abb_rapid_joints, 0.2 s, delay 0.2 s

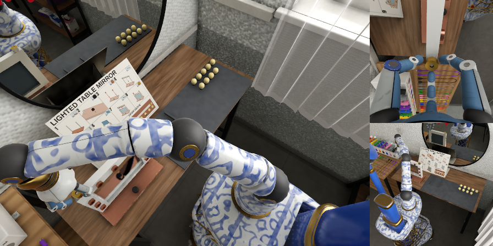R joints -23 45 38 52 -25 90 -102, 501 363 283, -1 1 -100, -89 45 1, 39, tips 0 -28 146, 23 13 146, -24 14 146. Torso joints 470. Base. Camera 171 277 905, 30 -41 -86, -80 -60 0
MoveAbsJ [-22.5,44.7,38.1,51.6,-25.2,90.4,-102.0], vmax, fine, tool0;
g_MoveTo 38.7;
Set_thumb [0.0,-27.8,146.2];
Set_index [23.4,13.3,146.2];
Set_middle [-23.7,13.6,146.4];
Set_torso [469.6];
Set_base [0.0,0.0,0.0];

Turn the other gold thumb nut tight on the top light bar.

MoveAbsJ [-19.0,46.4,47.0,52.2,-31.4,91.5,-152.0], vmax, fine, tool0;
g_MoveTo 22.7;
Set_thumb [0.0,-22.1,145.2];
Set_index [16.7,9.3,144.8];
Set_middle [-16.4,9.5,145.1];
Set_base [0.1,-0.1,0.0];
